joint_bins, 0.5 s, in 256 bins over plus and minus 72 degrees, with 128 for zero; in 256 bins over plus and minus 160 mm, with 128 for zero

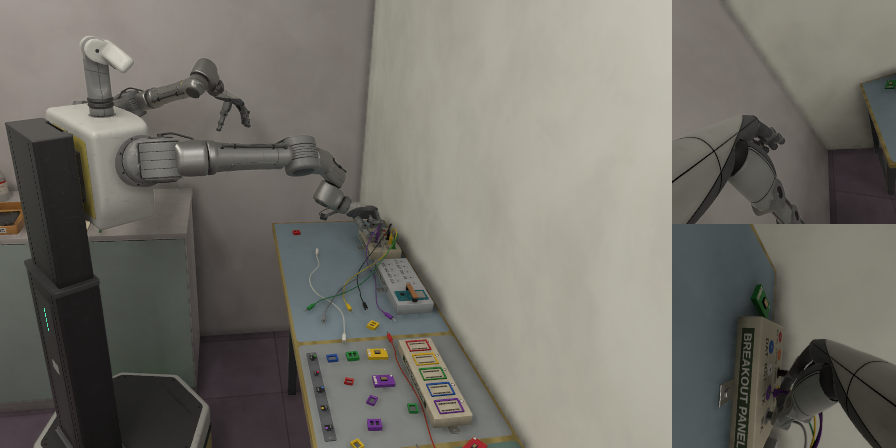R joints 82 37 -109 56 -140 65 -128, 803 -382 55, 1 -78 -62, 100 -3 5, 0, tips 18 40 121, 19 61 123, 7 49 68, -11 47 60. L joints 63 60 -39 124 59 -97 66, 636 224 334, 0 0 -100, -100 0 0, 104, tips 9 10 133, 25 -112 135, 7 -113 135, -11 -113 131. Torso joints 748. Base. Camera -545 -1464 901, 65 63 -42, 71 -70 5

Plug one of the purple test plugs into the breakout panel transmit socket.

125 126 127 126 123 127 134 0 128 129 128 128 127 127 128 128 128 128 128 128 128 128 128 127 128 128 128 255 128 128 128 128 128 128 128 128 128 128 128 128 128 128 128 128
